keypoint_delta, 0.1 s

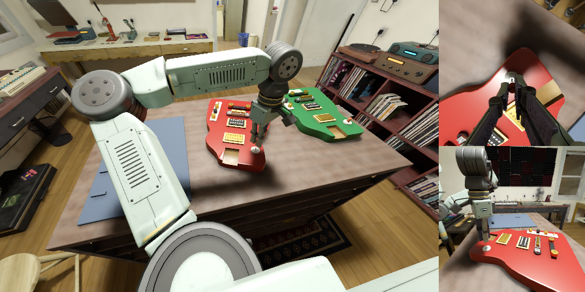R 135 362 357, 0 100 0, -77 0 -64, 9. Base. Head -14 48. Camera 466, 0 74 67, 100 0 0

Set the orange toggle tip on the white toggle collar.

R500508500493500494507500506 E500500
